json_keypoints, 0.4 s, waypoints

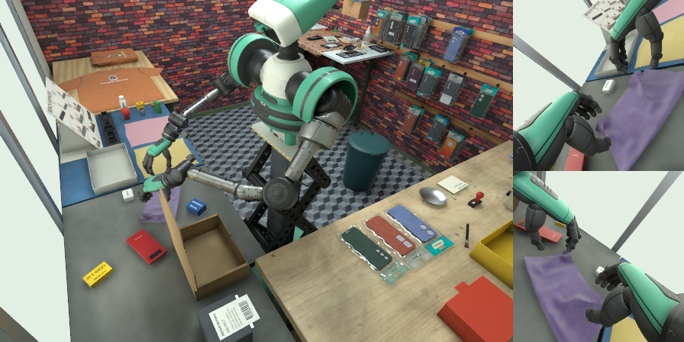R 443 -239 89, 13 18 -98, 99 7 14, 50, tips 15 14 125, 21 79 125, 4 79 125, -12 79 121, -28 81 110. L 502 -93 85, 13 -11 -99, -64 75 -17, 50, tips 15 -15 124, 21 -79 125, 4 -79 125, -13 -80 122, -28 -82 110. Base. Camera 625 765 869, -42 -65 -63, -84 53 2
{"right": {"points": [428.0, -260.7, 206.1, 408.9, -241.9, 83.9, 478.1, -237.0, 94.0], "thumb": [14.7, 14.1, 124.6], "index": [20.9, 79.0, 125.4], "middle": [4.0, 79.5, 125.3], "ring": [-12.3, 79.3, 121.2], "little": [-27.6, 81.2, 109.6]}, "left": {"points": [486.8, -79.5, 203.4, 479.7, -66.7, 79.4, 524.3, -118.9, 90.9], "thumb": [14.8, -14.5, 124.4], "index": [21.0, -79.1, 125.2], "middle": [4.3, -79.2, 125.2], "ring": [-12.5, -79.7, 121.9], "little": [-27.9, -81.7, 109.6]}, "base": [0.0, 0.0, 0.000]}

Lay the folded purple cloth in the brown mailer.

{"right": {"points": [478.6, -228.6, 186.3, 453.9, -224.9, 63.9, 518.0, -199.3, 71.5], "thumb": [14.8, 14.2, 124.6], "index": [20.9, 79.4, 125.9], "middle": [4.0, 79.0, 125.6], "ring": [-12.3, 80.1, 121.2], "little": [-27.5, 81.4, 109.5]}, "left": {"points": [439.8, -101.3, 180.9, 443.4, -81.1, 57.7, 460.9, -147.6, 66.8], "thumb": [14.9, -14.7, 124.4], "index": [20.9, -78.8, 125.2], "middle": [4.3, -78.4, 125.1], "ring": [-12.5, -79.9, 121.9], "little": [-28.0, -81.9, 109.6]}}
